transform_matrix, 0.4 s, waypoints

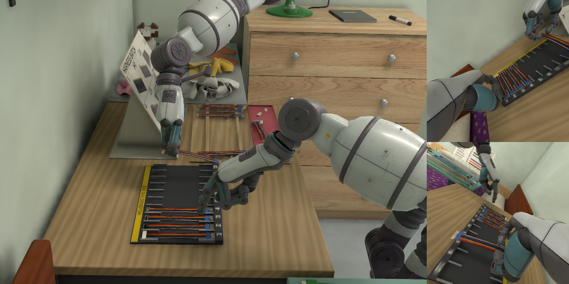R 677 -3 84, -2 5 -100, 8 100 5, 8, tips 24 38 133, 26 77 135, 9 55 79. L 525 266 78, -1 1 -100, -100 -1 1, 0, tips 44 -96 117, 40 -136 150, 7 -50 81. Base. Camera 594 1237 697, -1 -91 -42, -100 0 3
right matrix: -0.997 0.078 -0.017 0.677 0.077 0.996 0.055 -0.003 0.021 0.053 -0.998 0.084; gripper: 0.008; thumb: 0.024 0.038 0.133; index: 0.026 0.077 0.135; middle: 0.009 0.055 0.079
left matrix: 0.011 -1.000 -0.015 0.525 -1.000 -0.011 0.014 0.266 -0.014 0.015 -1.000 0.078; gripper: 0.000; thumb: 0.044 -0.096 0.117; index: 0.040 -0.136 0.150; middle: 0.007 -0.050 0.081
base: 0.000 0.000 0.000

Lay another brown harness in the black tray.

right matrix: -0.998 0.068 -0.005 0.702 0.068 0.996 0.052 0.107 0.009 0.052 -0.999 0.075; gripper: 0.000; thumb: 0.025 0.051 0.128; index: 0.028 0.064 0.129
left matrix: 0.011 -1.000 -0.014 0.525 -1.000 -0.011 0.011 0.266 -0.012 0.014 -1.000 0.078; index: 0.040 -0.136 0.149; middle: 0.007 -0.050 0.080
